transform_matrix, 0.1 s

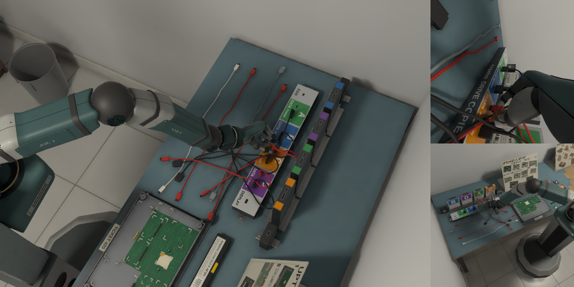R 496 -577 60, -6 -68 -73, 97 -22 13, 2, tips 12 35 125, 16 58 126, 6 45 62. Base. Camera -150 -756 1431, 39 23 -89, 37 -93 -7
matrix: 0.244 0.968 -0.058 0.496 0.697 -0.217 -0.684 -0.577 -0.674 0.127 -0.727 0.060; gripper: 0.002; thumb: 0.012 0.035 0.125; index: 0.016 0.058 0.126; middle: 0.006 0.045 0.062
base: 0.000 0.000 0.000

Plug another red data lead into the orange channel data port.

matrix: 0.262 0.964 -0.051 0.495 0.693 -0.225 -0.685 -0.576 -0.672 0.144 -0.726 0.058; gripper: 0.000; thumb: 0.016 0.048 0.121; index: 0.018 0.045 0.121; middle: 0.006 0.045 0.063
